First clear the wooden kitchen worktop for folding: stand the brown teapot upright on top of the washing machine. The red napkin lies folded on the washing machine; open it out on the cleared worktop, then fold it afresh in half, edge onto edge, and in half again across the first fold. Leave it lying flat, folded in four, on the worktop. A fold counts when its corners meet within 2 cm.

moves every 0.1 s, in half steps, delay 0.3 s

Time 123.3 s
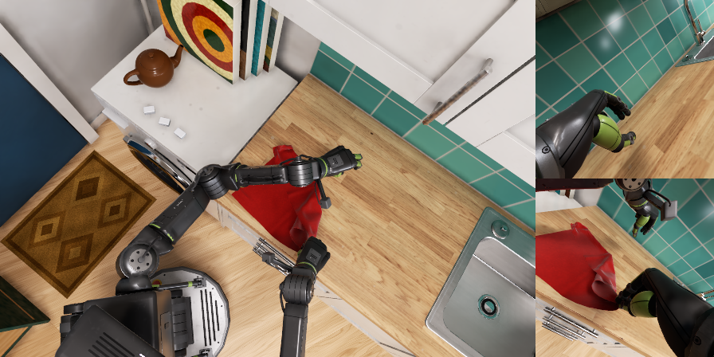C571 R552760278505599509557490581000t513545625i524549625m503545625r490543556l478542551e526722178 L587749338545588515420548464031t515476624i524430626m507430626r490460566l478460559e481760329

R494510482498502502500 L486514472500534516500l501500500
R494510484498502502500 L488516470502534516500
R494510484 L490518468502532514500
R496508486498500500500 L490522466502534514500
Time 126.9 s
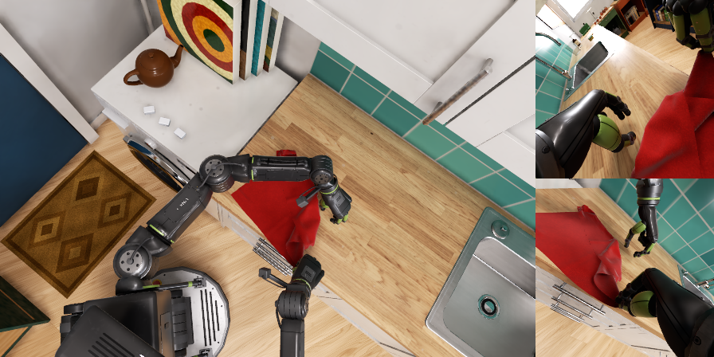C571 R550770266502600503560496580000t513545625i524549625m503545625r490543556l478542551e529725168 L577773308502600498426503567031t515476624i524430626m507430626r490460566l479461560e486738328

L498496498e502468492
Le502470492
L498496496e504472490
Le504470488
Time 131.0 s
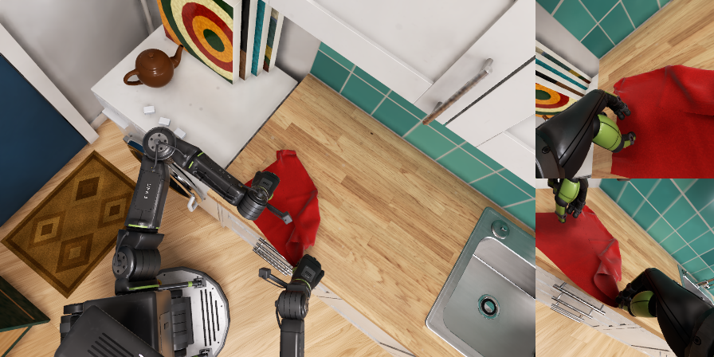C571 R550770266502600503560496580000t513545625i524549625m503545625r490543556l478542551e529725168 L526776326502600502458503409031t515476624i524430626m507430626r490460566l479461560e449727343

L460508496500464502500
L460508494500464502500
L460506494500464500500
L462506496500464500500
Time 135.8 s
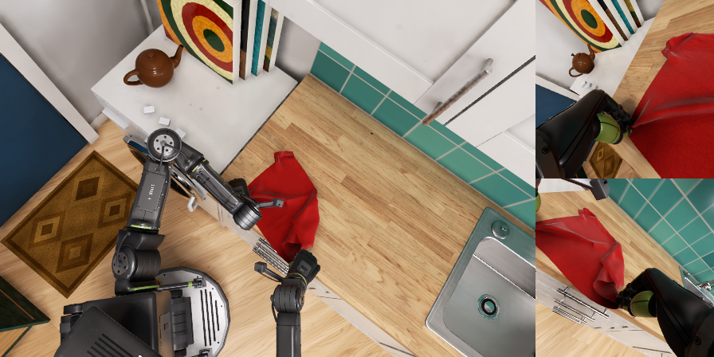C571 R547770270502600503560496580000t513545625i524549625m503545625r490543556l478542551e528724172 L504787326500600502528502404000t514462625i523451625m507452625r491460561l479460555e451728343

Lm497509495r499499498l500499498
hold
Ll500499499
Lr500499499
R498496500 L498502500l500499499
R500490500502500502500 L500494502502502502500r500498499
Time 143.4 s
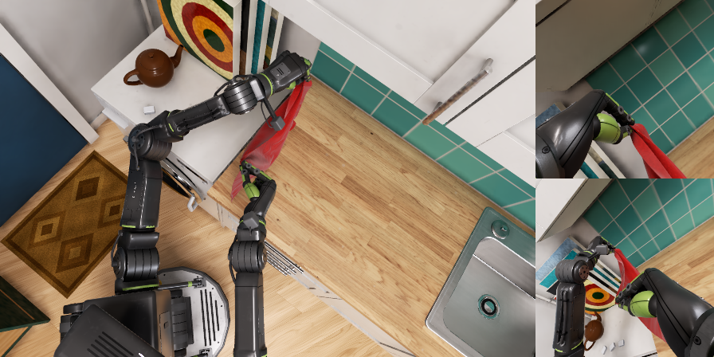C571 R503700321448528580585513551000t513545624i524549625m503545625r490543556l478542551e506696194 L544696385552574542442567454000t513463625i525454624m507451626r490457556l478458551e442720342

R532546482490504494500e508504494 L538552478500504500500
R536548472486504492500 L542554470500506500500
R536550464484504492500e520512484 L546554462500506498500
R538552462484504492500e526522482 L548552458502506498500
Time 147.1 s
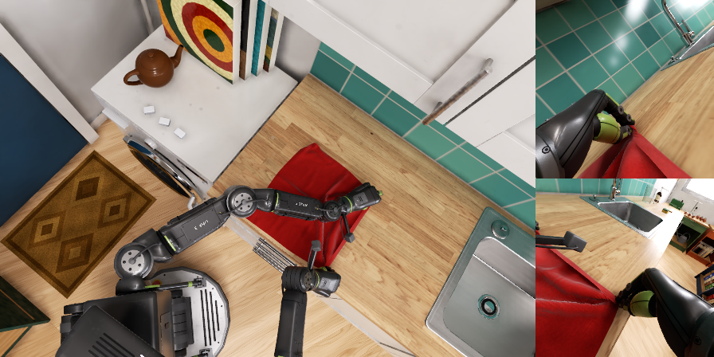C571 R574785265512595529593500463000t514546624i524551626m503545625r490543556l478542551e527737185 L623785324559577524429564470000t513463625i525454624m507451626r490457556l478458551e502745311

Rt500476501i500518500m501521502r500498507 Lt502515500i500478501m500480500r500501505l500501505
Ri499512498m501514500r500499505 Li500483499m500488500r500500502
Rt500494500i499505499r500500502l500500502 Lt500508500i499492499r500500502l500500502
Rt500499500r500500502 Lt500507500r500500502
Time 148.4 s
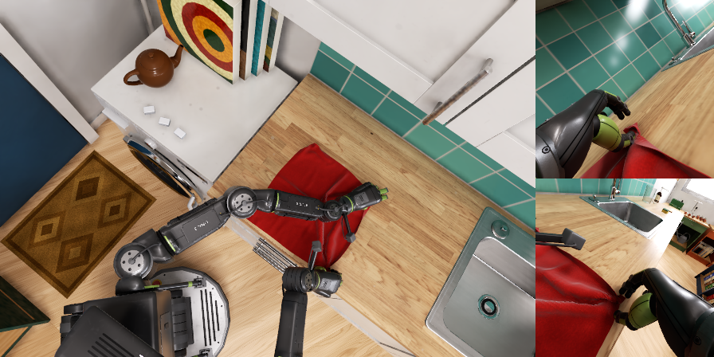C571 R574785265512595529593500463031t515524625i523570626m507570625r490540566l479540559e527737185 L623784324559577524429564470031t515475624i524430625m506430625r490460566l478460559e502745310

R504498496 L502502500
R502498494 L502502498
R504498492 L504500498t500504501
R510498490 L504498498
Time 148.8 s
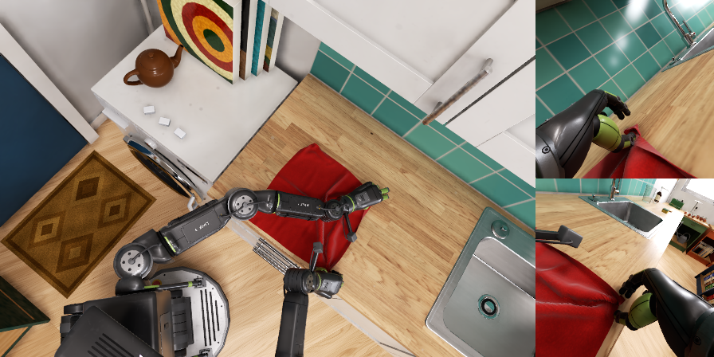C571 R575786264512595529593500463031t515524625i523570626m507570625r490540566l479540559e527737184 L624783324559577524429564470033t515478624i524430625m506430625r490460566l478460559e503745309

R518496484 L504492498
R524492478 L504484498t501502500
R524480478498496502500 L500474496t501500500
R518468480494490502500 L492464496500500502500t500496499
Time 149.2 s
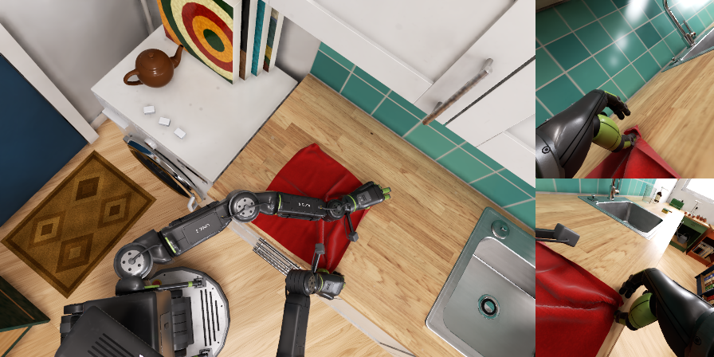C571 R577786263512595529593500463031t515524625i523570626m507570625r490540566l479540559e527737183 L625783324559577524429564470034t515479625i524430625m506430625r490460566l478460559e504745307

R510456486490482502500e500488498 L480454496498500506500t500496499e488456518
R504446490488476502500e498476494 L468450498496500510500t500496499
R502450492488472502500 L454452504494502516500
R502460494488470502500 L444458508492504520500
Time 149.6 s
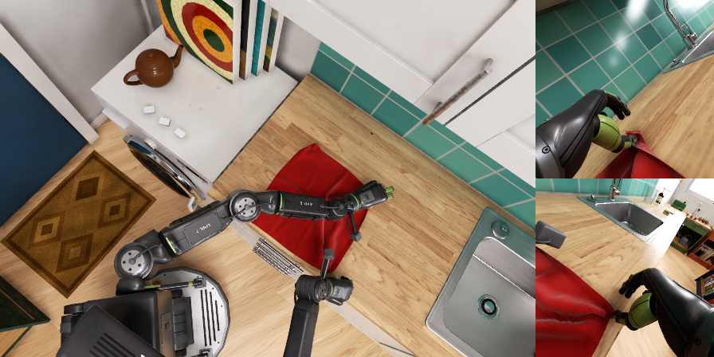C571 R582782259510596527594500466031t515524625i523570626m507570625r490540566l479540559e528735180 L626778324559577524428563470035t515480625i524430625m506430625r490460566l478460559e504742308

R500474496488468500500 L434464513490504522500
R500480496490466500500 L428468517490504524500
R498482494490466500500 L424468519490504526500e452456534
R500482494490466498500 L424470519490504528500e454466530
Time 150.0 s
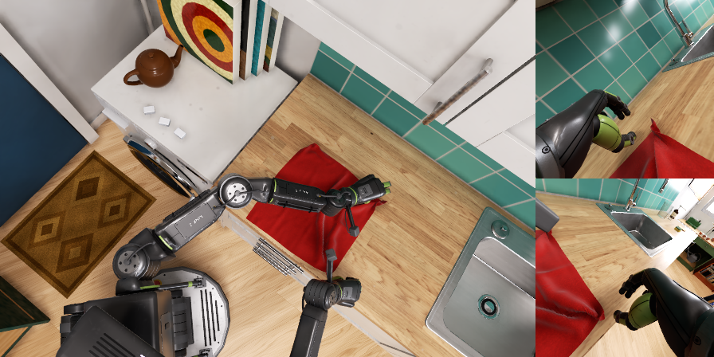C571 R583772257503598519599499487031t515524625i523570626m507570625r490540566l479540559e528730179 L616769325550584520422554469032t515477624i524430625m506430625r490460566l478460559e497730316

R498484496490466498500 L428470517490504526500e460476526
R498486494492470500500 L434474517490504524500e464484522
R500488496494478500500 L450480512492504518500e474494516
R500492496496486500500 L466486506494504512500e486496508
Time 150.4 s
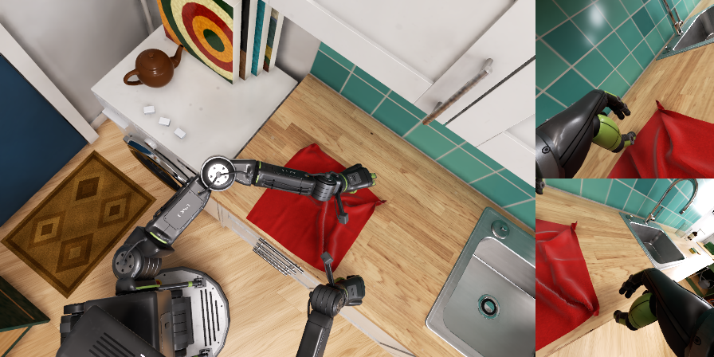C571 R583769256500599511599499513031t515524625i523570626m507570625r490540566l479540559e528728176 L600763330533593513412536468032t515476624i524430625m506430625r490460566l478460559e485720325

L482492500
R498496496500498500500
hold
hold
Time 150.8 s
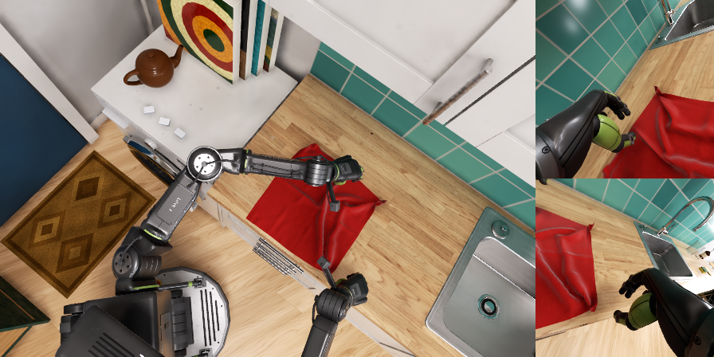C571 R583767256498600506595500531031t515524625i523570626m507570625r490540566l479540559e528728175 L588759333521598507407522469032t515476624i524430625m506430625r490460566l478460559e479718329

hold
Lt515495500i501489501m500495502r500500501
Lt539475492i502465497m500477504r499500517l501501507
Lt550455477i503446486m499444496r496473548l497492531
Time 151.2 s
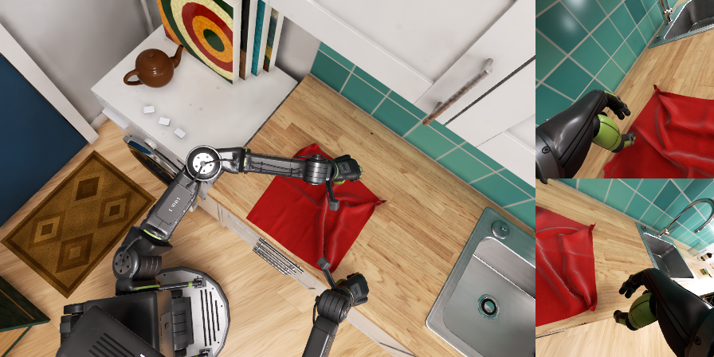C571 R583766256498600505595500531031t515524625i523570626m507570625r490540566l479540559e528728175 L588759333520598506407521469032t515476624i524430625m506430625r490460566l478460559e478717329

Lt535441461i502442473m498432482r493421546l487458544
Lt501441457i501464478m498446475r493402515l479424522
Lt489461470i500485488m499477485r496424484l483430497
Lt488481484i500494493m500490491r499467480l494457482
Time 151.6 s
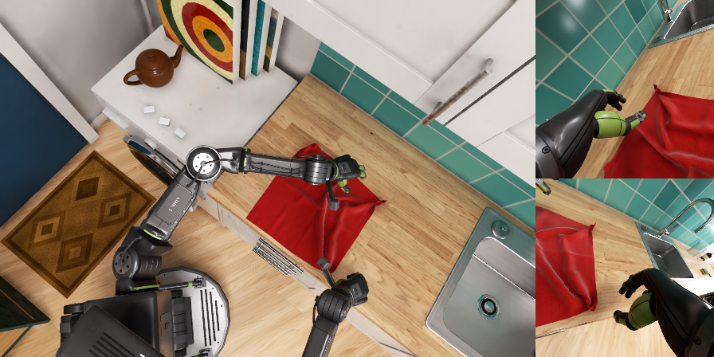C571 R583766256498600505595500531031t515524625i523570626m507570625r490540566l479540559e528728175 L588759333520598506407521469040t554455618i526396623m506403629r489459588l480461570e478717329

Lt493495496i500496495m500494494r500489490l501487491
R498498498 L496498496t496499501r500496496l501494494
R498502500500496498500 L488506490t499500501
R496508504500492498500 L476516484500502498500t500500501r500499499
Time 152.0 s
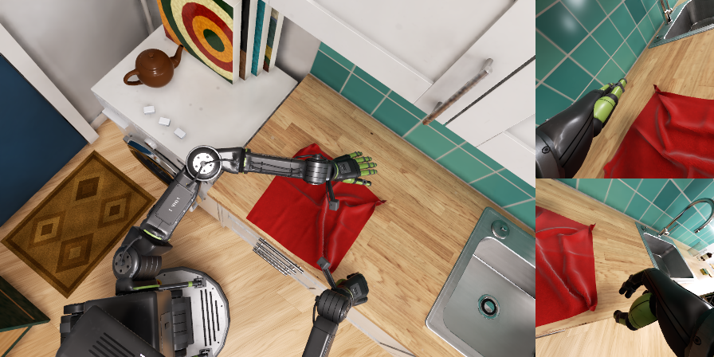C571 R583766256498600505595500531031t515524625i523570626m507570625r490540566l479540559e528728175 L588759333520598506407521469028t558397574i527359599m505350606r482358601l459380589e478717329

R496514508498488498500 L458532474502506496500t500500501
R494518514498482498500 L444546464502508496500t499500500e452530536
R492522516500478498500 L436552458502508496500e446538538
R494524516500478498500 L434556455502508494500t500500499
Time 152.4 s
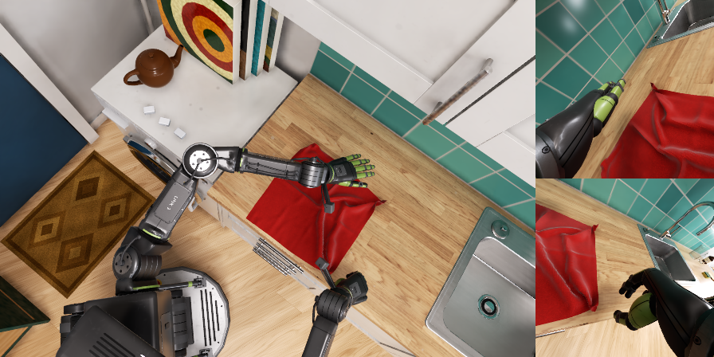C571 R583768257499600505594499535031t515524625i523570626m507570625r490540566l479540559e528728175 L584762331521598506407522471030t556396575i527357597m505346602r482355598l460377585e476718331

R496524516498478498500 L434556453500508494500
R494526516498476498500 L432558453500508496500
R494524516500476496500 L432556455502508496500
R494524516500478496500 L432556455502508496500
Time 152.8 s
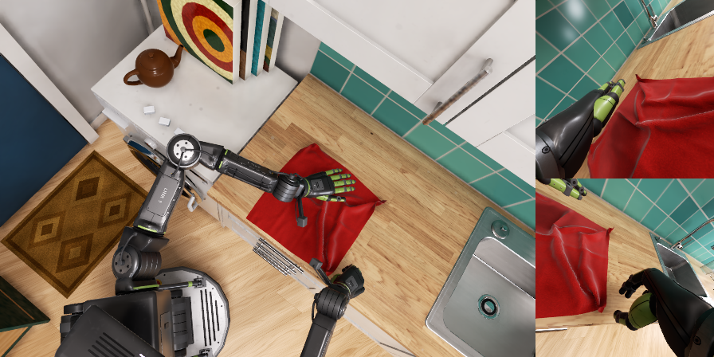C571 R582773261500600504587498550031t515524625i523570626m507570625r490540566l479540559e529732176 L570774322526596506407527477030t555396574i527357597m505346602r482355597l460377585e464725339

R494522516500480498500 L434556457502508496500
R494522514500480498500 L440554460500508496500
R494524510500484498500 L456544468500506498500
R496522506500490498500 L472536478500504498500
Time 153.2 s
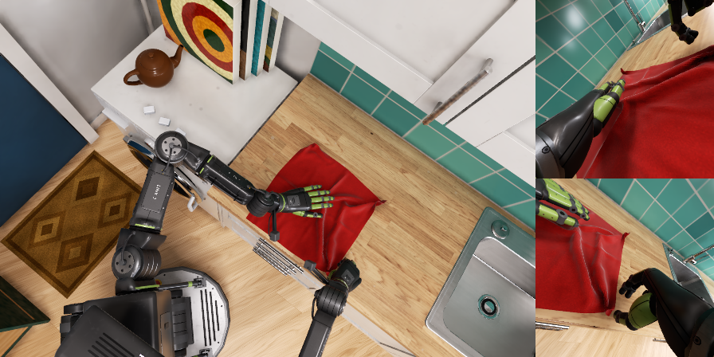C571 R581779265501600503576497564031t515524625i523570626m507570625r490540566l479540559e529736178 L556787312530595506406531482030t555396574i527357597m505346602r482355597l460377585e454733343

R498522502 L486530488
R498520498 L494522496e506500498
R498514496500500500500 L498514498
R498508496 L500506498502500500500
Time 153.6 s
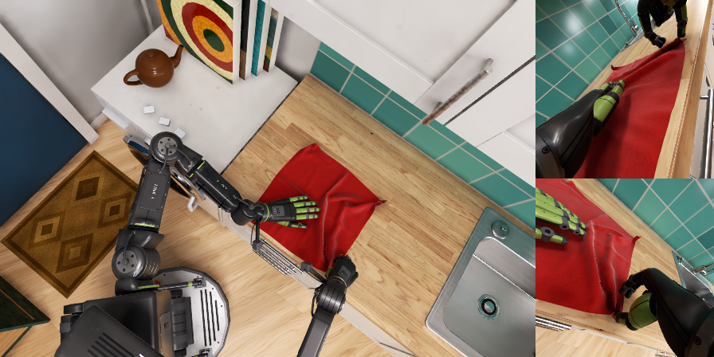C571 R581785267502600502569497572031t515524625i523570626m507570625r490540566l479540559e528740180 L547797307533594504407533486030t555396574i527357597m505346602r482355597l460377585e448738345

L498504498
hold
Rt500499500 L500498500
hold
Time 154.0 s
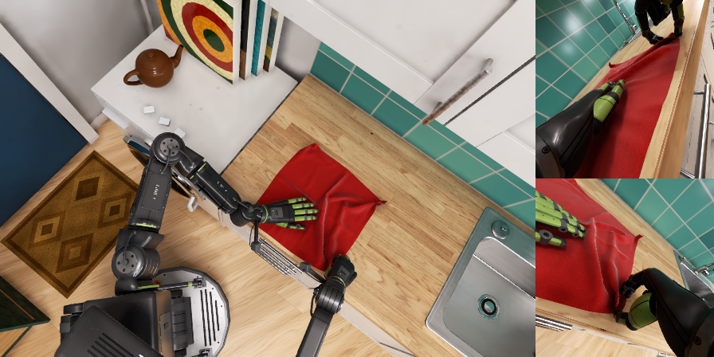C571 R581787267502600502569497572031t515524624i523570626m507570625r490540566l479540559e528742180 L547800307533594505407533486030t555396574i527357597m505346602r482355597l460377585e449739345

hold
hold
L500496498
hold
L500496500
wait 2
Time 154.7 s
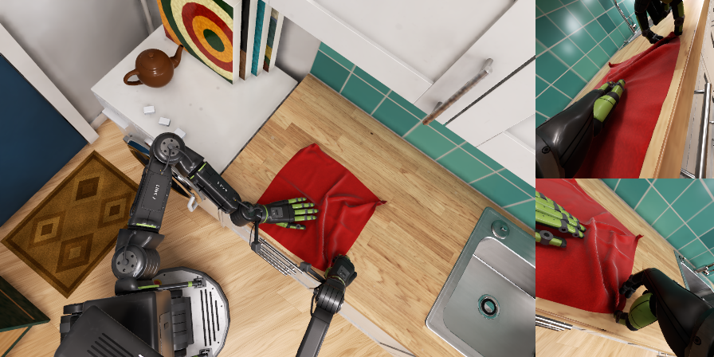C571 R581787267502600502569497572031t515524624i523570626m507570625r490540566l479540559e528742180 L547801307532594505407533486030t555396574i527357597m505346602r482355597l460377585e450739345

hold
L498502498
L498504498
Rt501499500
hold
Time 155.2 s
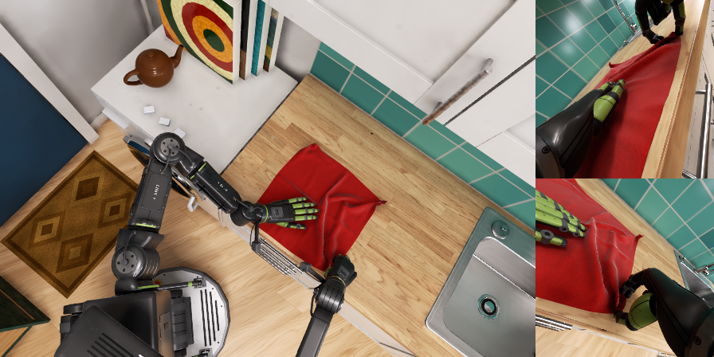C571 R581787267502600502569497572031t515524624i523570626m507570625r490540566l479540559e528742180 L547800307533594505407533486030t555396574i527357597m505346602r482355597l460377585e450739345

hold
L500500498
L500502498
L498502498
hold
Rt501499501 Lm500501501
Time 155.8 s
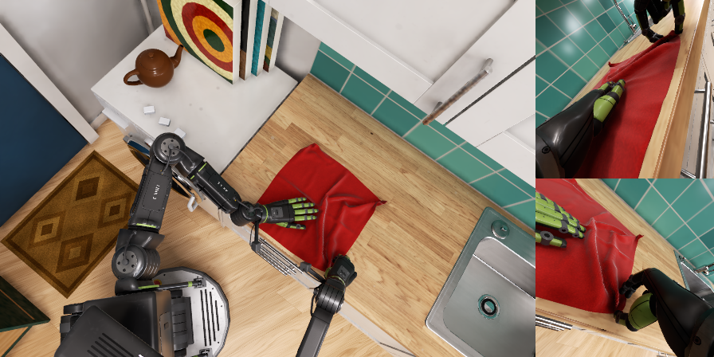C571 R581787267502600502569497572031t515524624i523570626m507570625r490540566l479540559e528742180 L547801307532594505407533486030t555396574i527357597m505346602r482355597l460377585e450739345

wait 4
L498500498m499502502
hold
Rt500498501
hold
Rt500498500
